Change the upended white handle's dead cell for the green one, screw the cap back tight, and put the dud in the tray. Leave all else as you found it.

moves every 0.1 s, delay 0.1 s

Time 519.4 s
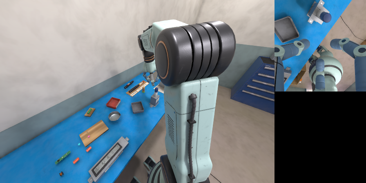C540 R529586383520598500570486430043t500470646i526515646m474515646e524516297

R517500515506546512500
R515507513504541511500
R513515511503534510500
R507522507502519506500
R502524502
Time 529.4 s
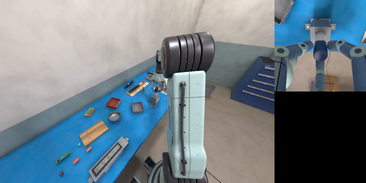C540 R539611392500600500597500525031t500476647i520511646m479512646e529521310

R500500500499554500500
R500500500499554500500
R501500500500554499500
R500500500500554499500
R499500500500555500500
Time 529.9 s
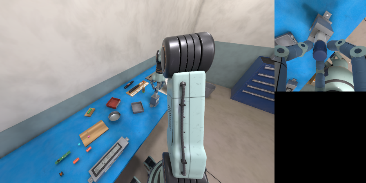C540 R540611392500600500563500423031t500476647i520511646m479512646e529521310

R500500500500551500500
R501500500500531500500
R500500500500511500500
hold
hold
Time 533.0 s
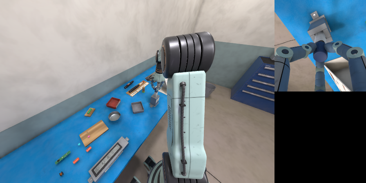C540 R539611392500600500501500600018t500484646i514509646m484509646e529521310

R500500500500445500500t500515493i483488489m519491489
R500499500500445500500
R500499500500445500500
R500500500500445501500
R500500500500445501500
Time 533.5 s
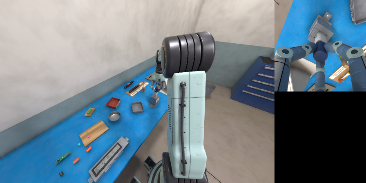C540 R539610392500600500409500541018t500483646i515509646m484509646e529521310

R500500500501446500500
R500499500501445500500
R500499500500446500500
R500500500500446500500
R500500500500445501500
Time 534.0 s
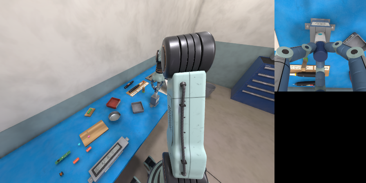C540 R539610392500600500418500443018t500483646i515509646m485509646e529521310

R500499499500449501500
R500499499500468500500
R500500499500488500500
R500500500
hold
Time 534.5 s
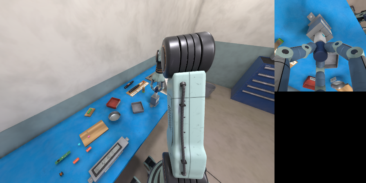C540 R539610392500600500464500407018t500483646i515508646m485509646e529521310

Rt500511494i487491492m514492492
Rt500504498i495497498m505497498
Rt500499500i501501500m499500500
Rt500497500i502502500m497502500
Rt500496500i503502500m497502500
hold
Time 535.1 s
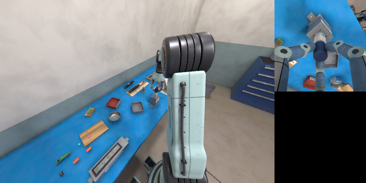C540 R539610392500600500464500407024t500481646i517510646m482510646e529521310

Rt500497500i502501500
Rt500498500i502501500
R500500500500504500500t500498500m499501500
R500500500500523500500
R500500500500543499500
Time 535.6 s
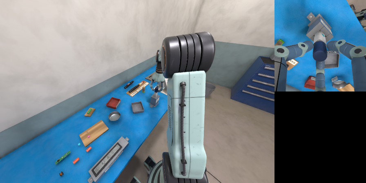C540 R539610392500600500457500410030t500477646i520512646m480511646e529521310

R500500500500552499500
R500500500500555500500
R500500500500556500500
R500500500499555500500
R500500500499555500500
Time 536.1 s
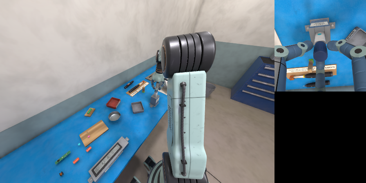C540 R539610392500600500401500486031t500476646i520512646m480512646e529521310

R500500500500555499500
R500500500500555499500i501500500
R500500500500554500500
R500500500499555500500
R500500500499554500500
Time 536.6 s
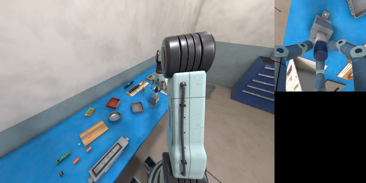C540 R539610392500600500447500585031t500476646i521512646m480512646e529521310

R500500500500555500500
R500500500500554500500
R500500500500555500500
R500500500500554500500
R500500500500555499500
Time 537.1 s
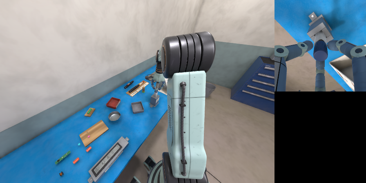C540 R539610392500600500546500589031t500476646i521512646m480512646e529521310

R500500500499555499500
R500500500499554500500
R500500500500555500500
R500500500500555500500
R500500500500555500500
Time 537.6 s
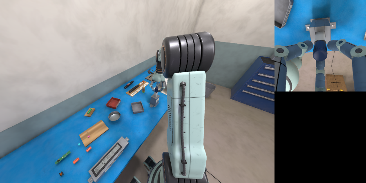C540 R539610392500600500599500515031t500476646i521512646m480512646e529521310

R500500500500555499500
R500500500500555499500
R500500500500554500500
R500500500499554500500
R500500500499555500500
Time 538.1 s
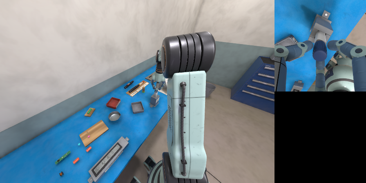C540 R539610392500600500555500417031t500476646i521512646m480512646e529521310

R500500500500552499500
R500500500500532499500
R500500500500511500500
R500500500
hold
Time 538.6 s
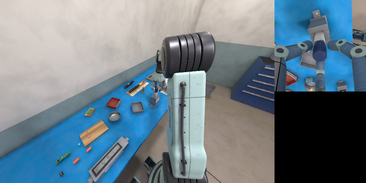C540 R540610392500600500508500400031t500476646i521512646m480512646e529521310

Rt500504500i497498500m503498500
hold
Rt500504500i497498500
Rt500504500i496498500m503498500
Rt500504500m503498500
Rt500499500i496498500m503498500
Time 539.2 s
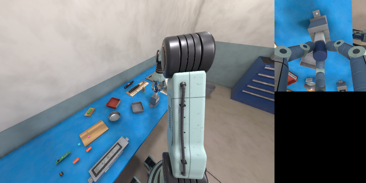C540 R539610392500600500509500400022t500481647i517509646m483510646e529521310

Rt500502499i497499499m503498499
Rt500509496i490494495m510494495
Rt500516493i484491490m517491490
Rt500512495i487493493m514492493
R500500500500496500500m513492493
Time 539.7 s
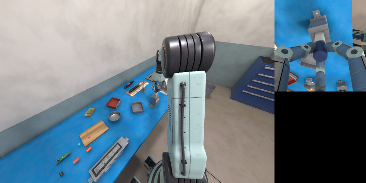C540 R539610392500600500509500400019t500483646i515509646m484509646e529521310

R500499500500477500500t500510495
R500499500500457500500i488492493
R500500500500448500500t500511495i487491493m515492492
R500500500500445501500t500513494i486490491m517492491
R500499500500445501500t500514493i484489490m519491489
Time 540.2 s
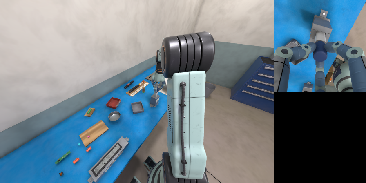C540 R539610392500600500575500434019t500483646i514509646m484509646e529521310

R500499500501446500500t500515492i483489489m519490488
R500499499501445500500
R500500499500444501500m519490489
R501500500500445501500
R501499500500446500500
